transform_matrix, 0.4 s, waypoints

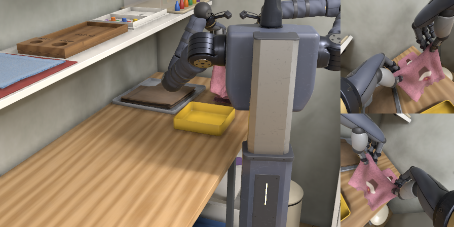R 473 35 289, 9 12 -99, 97 21 11, 2, tips 17 36 125, 20 55 127, 4 52 126, -13 47 122, -28 49 110. L 492 162 285, 6 -15 -99, -92 37 -12, 4, tips 16 -34 125, 22 -53 126, 4 -52 126, -13 -47 122, -28 -49 110. Base. Camera -1488 155 798, 92 11 -39, 11 -99 -2
right matrix: -0.222 0.971 0.089 0.473 0.971 0.211 0.115 0.035 0.093 0.112 -0.989 0.289; gripper: 0.002; thumb: 0.017 0.036 0.125; index: 0.020 0.055 0.127; middle: 0.004 0.052 0.126; ring: -0.013 0.047 0.122; little: -0.028 0.049 0.110
left matrix: -0.380 -0.923 0.064 0.492 -0.917 0.368 -0.154 0.162 0.119 -0.117 -0.986 0.285; gripper: 0.004; thumb: 0.016 -0.034 0.125; index: 0.022 -0.053 0.126; middle: 0.004 -0.052 0.126; ring: -0.013 -0.047 0.122; little: -0.028 -0.049 0.110
base: 0.000 0.000 0.000

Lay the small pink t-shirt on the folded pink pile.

right matrix: -0.222 0.971 0.089 0.472 0.971 0.211 0.115 0.035 0.093 0.112 -0.989 0.266; gripper: 0.000; thumb: 0.017 0.059 0.116; index: 0.020 0.041 0.121; middle: 0.004 0.044 0.122; little: -0.028 0.050 0.110
left matrix: -0.381 -0.923 0.063 0.493 -0.917 0.368 -0.154 0.162 0.119 -0.117 -0.986 0.262; gripper: 0.000; thumb: 0.018 -0.056 0.116; index: 0.020 -0.039 0.120; middle: 0.005 -0.043 0.122; little: -0.028 -0.050 0.110
